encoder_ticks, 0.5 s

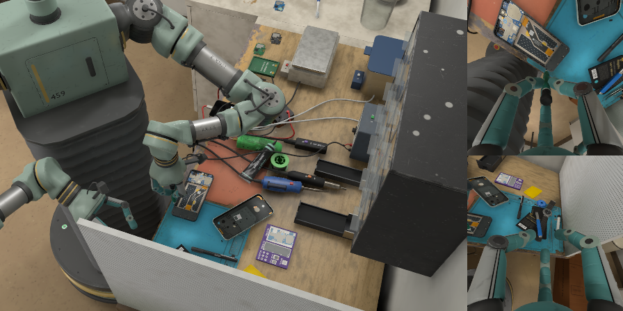R joints 78 31 -127 142 15 -94 -130, 411 -30 142, 71 50 -50, 49 -86 -15, 36, tips 0 -26 146, 23 13 147, -22 12 146. L joints 62 36 -80 135 112 -125 -24, 328 129 100, 0 0 -100, 95 30 0, 6, tips 0 14 146, 9 -5 147, -8 -3 146. Torso joints 377. Base. Camera 1015 -79 1259, -50 29 -82, 48 87 1
2934,2401,608,3667,2218,977,564,36,0,-26,146,23,13,147,-22,12,146,2754,2455,1134,3580,3327,625,1778,6,0,14,146,9,-5,147,-8,-3,146,377,0,0,2048

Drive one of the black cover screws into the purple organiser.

2934,2401,607,3666,2218,977,564,36,0,-25,146,22,13,146,-22,12,146,2664,2446,1247,3576,3403,481,991,33,1,-20,121,-21,21,115,17,17,123,377,0,0,2048
